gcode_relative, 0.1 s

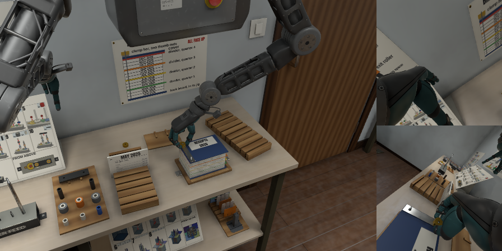R 85 -50 111, 0 0 -100, 9 100 0, 16, tips 15 32 123, 25 62 125, 6 63 124, -10 43 56. L 283 347 295, 0 0 -100, -100 0 0, 96, tips 15 12 123, 21 -106 124, 4 -106 125, -13 -107 122. Base. Camera -777 295 915, 73 -31 -61, -39 -92 0

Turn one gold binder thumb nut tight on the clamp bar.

T1 G91 G1 X0.0 Y0.0 Z0.0 A0.1 B-0.2 C-2.0 S0.6
